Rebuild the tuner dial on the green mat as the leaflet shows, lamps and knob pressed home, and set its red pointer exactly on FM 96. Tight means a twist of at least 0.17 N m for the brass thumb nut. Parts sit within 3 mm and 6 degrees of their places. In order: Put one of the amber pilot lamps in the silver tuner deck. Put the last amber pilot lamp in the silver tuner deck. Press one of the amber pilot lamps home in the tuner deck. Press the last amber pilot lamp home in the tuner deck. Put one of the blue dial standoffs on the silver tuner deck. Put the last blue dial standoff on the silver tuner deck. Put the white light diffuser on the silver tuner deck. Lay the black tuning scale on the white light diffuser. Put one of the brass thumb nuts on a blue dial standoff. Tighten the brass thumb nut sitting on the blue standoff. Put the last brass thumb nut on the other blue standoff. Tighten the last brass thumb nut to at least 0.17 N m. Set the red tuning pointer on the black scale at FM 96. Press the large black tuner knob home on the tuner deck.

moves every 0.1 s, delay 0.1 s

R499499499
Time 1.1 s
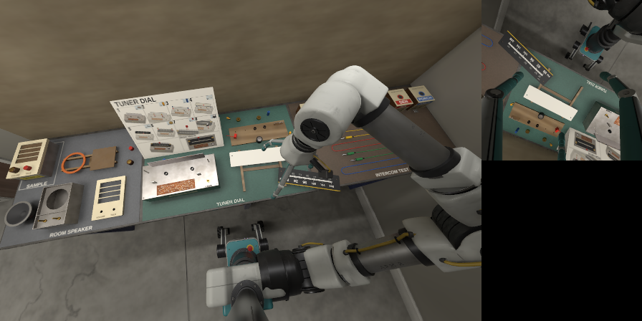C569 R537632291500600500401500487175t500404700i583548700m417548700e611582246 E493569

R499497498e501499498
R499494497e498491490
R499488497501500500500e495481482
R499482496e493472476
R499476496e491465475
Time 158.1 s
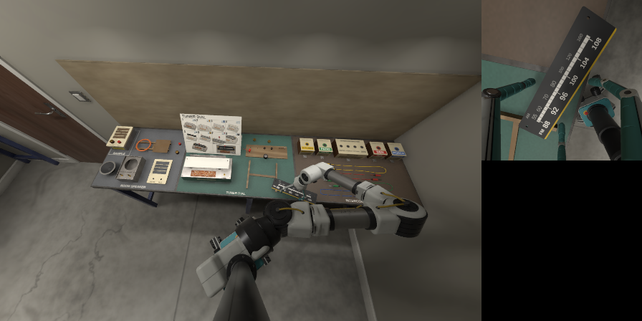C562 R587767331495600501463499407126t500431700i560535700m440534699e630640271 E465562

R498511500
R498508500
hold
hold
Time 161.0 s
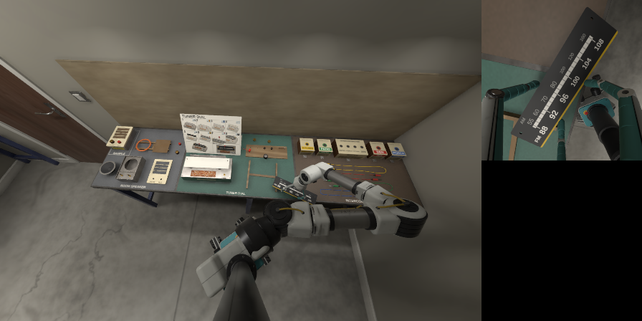C562 R586765331495600501463499407105t500441700i551529699m449530699e630640270 E465562

Rm502500500
Rt500501499m500499500
hold
Rt500501499
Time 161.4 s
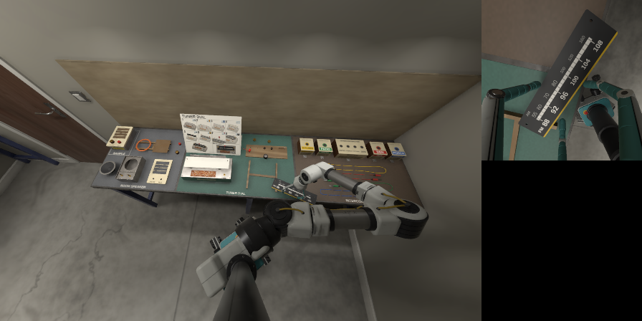C562 R586765331495600501463499407102t500444699i550529699m450529700e630640269 E465562

Rm499500501
hold
R499499499t500497500i501501500m498500500
R502497498t500491500i506503500m494503500
R505496496500502500500t500487500i510506500m491505500
R509495494500503500500i508505500m492505500
R511496493500503500500
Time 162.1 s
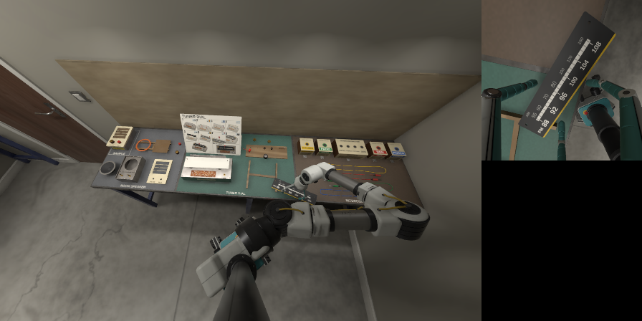C562 R588764330495600501462499408123t500432699i559534700m441534700e630639267 E465562

R509500494500502500500
R506503495
R503504497500501500500
R501504499
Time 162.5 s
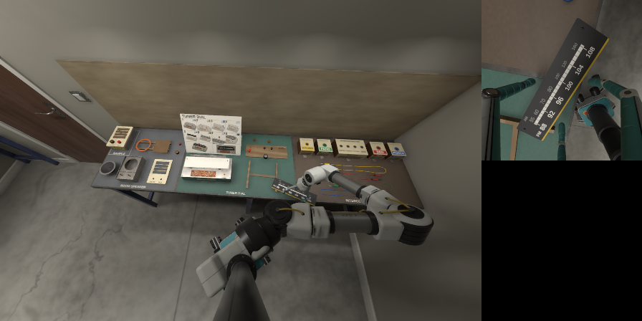C562 R591765328495600501460499408126t500431699i560535700m440534700e630638265 E465562

hold
hold
R498500500
hold
hold
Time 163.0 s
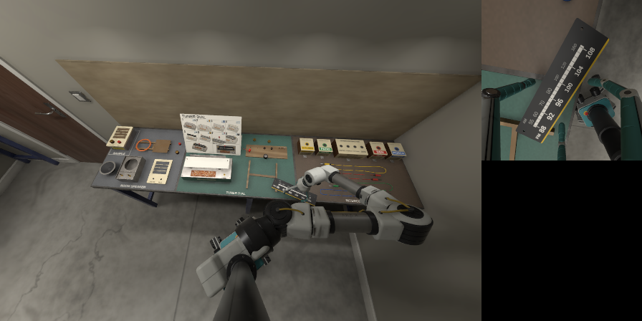C562 R591766328495600502460499408126t500431699i560535700m440534700e630638265 E465562

hold
R499502500
R498506500
R498510500499500499500
R498513500
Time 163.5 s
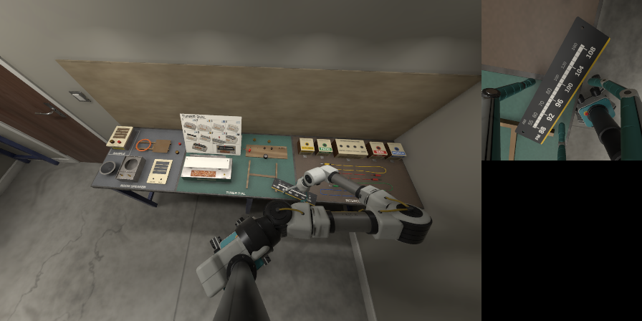C562 R591767328495600501460499408126t500431699i560535700m440534700e630639267 E465562

R499511500
R499508500
hold
hold
